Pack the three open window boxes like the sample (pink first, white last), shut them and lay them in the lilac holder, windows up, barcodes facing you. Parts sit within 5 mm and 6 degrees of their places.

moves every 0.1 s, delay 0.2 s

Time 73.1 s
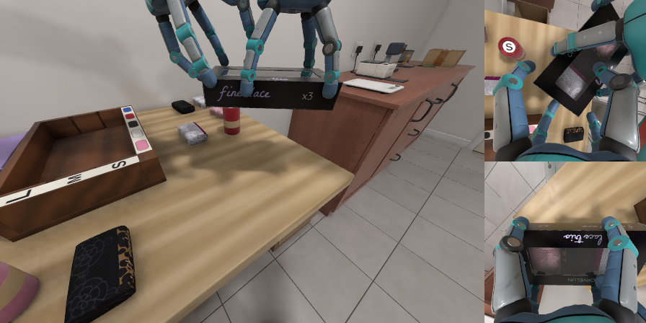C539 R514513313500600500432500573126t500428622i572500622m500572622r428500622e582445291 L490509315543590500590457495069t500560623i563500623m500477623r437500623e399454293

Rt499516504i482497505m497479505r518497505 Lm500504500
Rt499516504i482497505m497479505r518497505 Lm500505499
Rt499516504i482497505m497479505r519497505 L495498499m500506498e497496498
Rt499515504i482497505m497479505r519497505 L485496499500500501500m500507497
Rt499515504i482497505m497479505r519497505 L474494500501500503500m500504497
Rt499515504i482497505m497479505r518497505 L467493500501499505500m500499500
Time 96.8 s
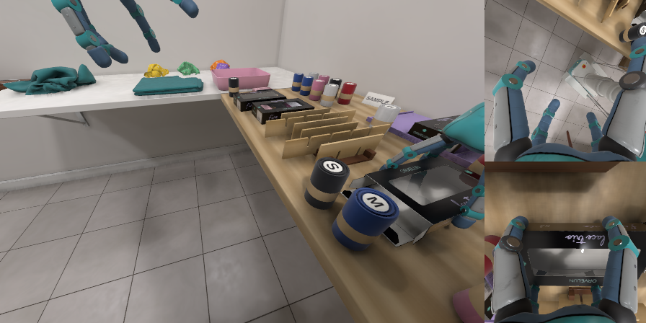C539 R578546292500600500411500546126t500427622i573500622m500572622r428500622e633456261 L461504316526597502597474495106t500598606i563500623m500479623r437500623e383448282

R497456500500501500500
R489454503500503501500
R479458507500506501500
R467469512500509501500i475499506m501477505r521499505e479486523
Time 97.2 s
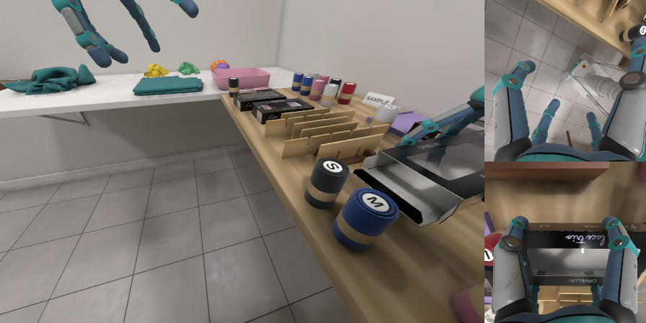C539 R578532293500600500411500546126t500427622i573500622m500572622r428500622e634450257 L461504316526597502597474495106t500598606i563500623m500479623r437500623e383448282

R458480516500511501500i475499506m501477505r521499505
R454487517500511501500i475499506m501477505r521498505
R453489516500511502500i476498506m501477505r521498505
R455490515500511502500i476498506m501477505r521498505
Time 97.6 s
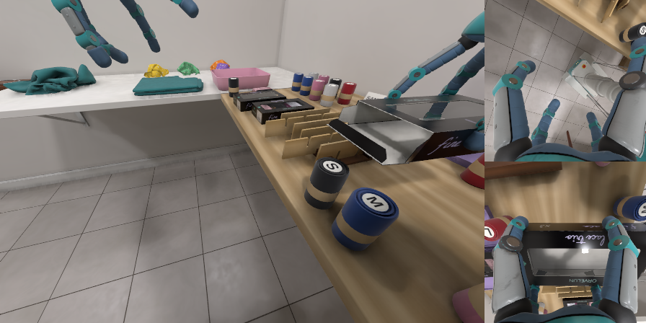C539 R565519298499600500418499557126t500427622i573500622m500572622r428500622e626444265 L461504316526597502597474495106t500598606i563500623m500479623r437500623e383448282

R459491515500511501500i475498506m501477505r521498505e465496526
R468493511500509501500i475498506m501477505r520498505
R478494507500506501500i475498506m502477505r520498505
R489497503i475498506m502477505r520498505
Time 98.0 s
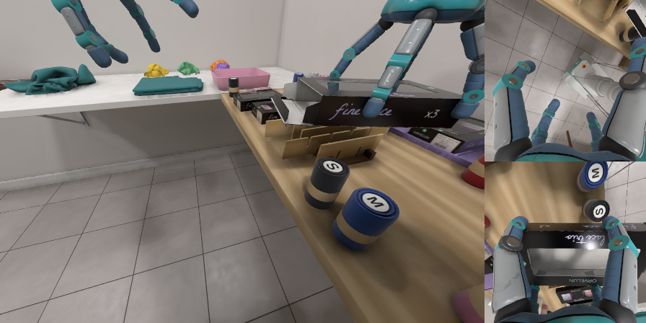C539 R545515305498600500429499570126t500427622i573500622m500572622r428500622e611442278 L461504316526597502597474495106t500598606i563500623m500479623r437500623e383448282

Rt501515504i475498506m502477505r520498505
R500498500501500501500i475497506m502477505r520497505
R500498499i475497506m502477505r520497505
Ri475497506m502477505r520497505
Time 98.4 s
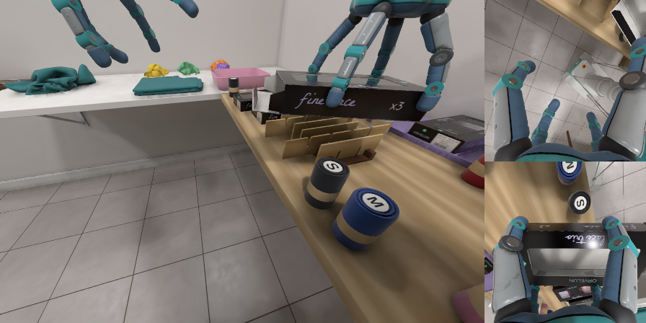C539 R539514307497600500433498574126t500427622i573500622m500572622r428500622e606442281 L461504316526597502597474495106t500598606i563500623m500479623r437500623e383448282

R502499499i475497506m502477505r520497505 L502499499 B499502499
Rt501515504i475497506m502477505r520497505 B491502493
Rt501515504i475497506m502477505r520497505 B476503480
Rt501515504i475497506m502477505r520497505 B462501475
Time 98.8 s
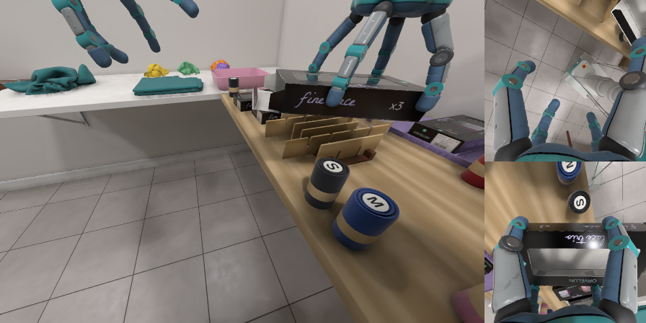C539 R539514307496600500433497574126t500427622i573500622m500572622r428500622e607442281 L461504316526597502596474496106t500598606i563500623m500479623r437500623e383448282

R500496494t501515504i475497506m502477505r520497505 B452499473
Rt501515504i475497506m502477505r520497505 B448499462
R501500500t501515504i475496506m502477505r520496505 B450499456
Rt501515504i475496506m502478505r520496505 B457497458
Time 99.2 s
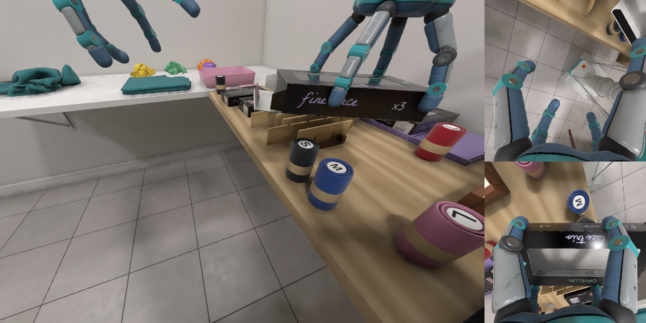C538 R540514307496600500433497574126t500427622i573500622m500572622r428500622e607442281 L461503316526597502597474495106t500598606i563500623m500479623r437500623e383448282

Rt501515504i475496506m502478505r520496505 L500499501 B469496466
Rt501515504i475496506m502478505r520496505 B484495475
Ri475496506m502478505r520496505 B492495477
R501500503i475496506m503478505r519496505 B488496473
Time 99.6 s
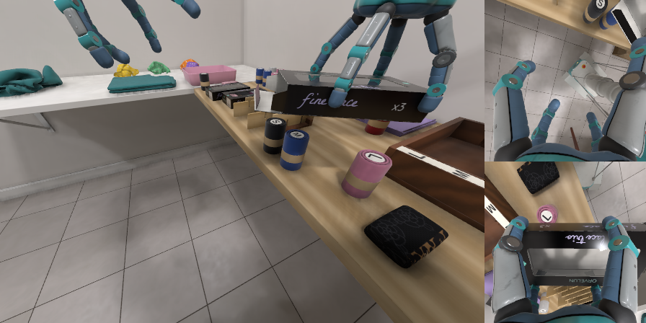C538 R540514307496600501433497574126t500427622i573500622m500572622r428500622e607442281 L461503316526597502597474495106t500598606i563500623m500479623r437500623e384448283

Ri475496506m503478505r519496505 B479496460
Rt501516504i475496506m503478505r519496505 B471496442
R501497496t501516505i475496506m503478506r519496505 L501497497500501500500 B465497421
Ri475496506m503478505r519496505 L502500501 B462497408
